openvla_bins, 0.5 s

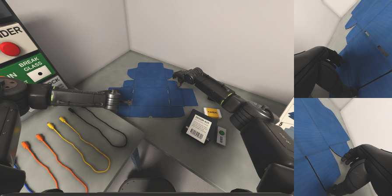R 205 -113 777, 5 43 90, -36 -83 42, 60, tips 12 3 105, 18 76 105, 3 77 106, -11 77 102, -23 78 90. L -178 10 674, -17 48 86, 14 88 -46, 61, tips 13 -2 105, 18 -76 106, 3 -77 105, -10 -77 102, -24 -79 90. Base. Head 0 50. Camera 543, 0 -64 -77

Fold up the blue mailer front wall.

130 122 124 128 128 128 192 129 127 128 128 128 128 128 128 128 128 128 128 128 128 128 128 125 121 128 128 128 206 128 128 128 128 128 128 128 128 128 128 128 128 128 128 128 128 128 128 128 128
